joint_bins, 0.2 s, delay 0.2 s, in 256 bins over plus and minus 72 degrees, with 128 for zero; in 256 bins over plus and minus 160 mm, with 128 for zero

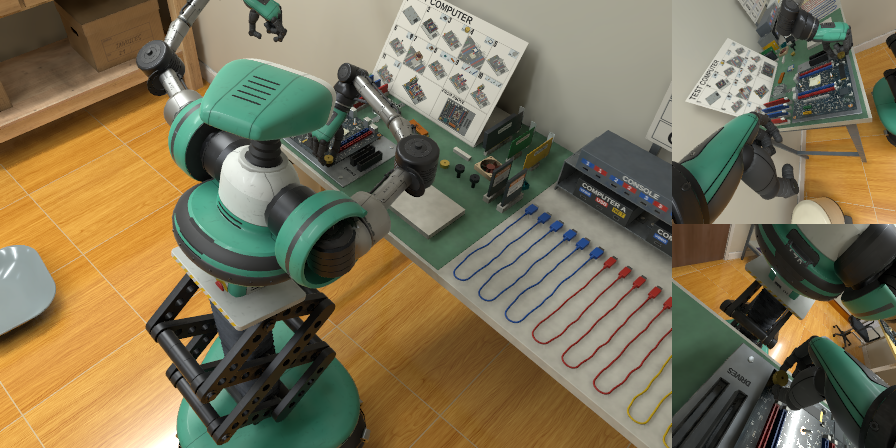R joints 106 -5 -87 73 127 -103 -102, 364 124 886, 0 0 -100, -100 -8 0, 10, tips 15 30 124, 15 66 126, 6 43 74, -10 40 66, -21 39 60. L joints 135 85 -94 75 121 -100 -60, 457 498 1023, 0 0 -100, -50 87 0, 22, tips 17 -21 106, 17 -72 108, 6 -44 74, -10 -41 66, -21 -39 59. Torso joints 147. Base. Camera -407 -819 1964, 43 51 -74, 76 -65 -1

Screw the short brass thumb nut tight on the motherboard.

129 144 127 146 127 155 163 0 129 137 124 130 118 125 128 128 126 128 128 126 128 128 126 128 128 128 128 128 128 128 59 128 128 128 128 128 128 128 128 128 128 128 128 128 128 128 128 128 128 128
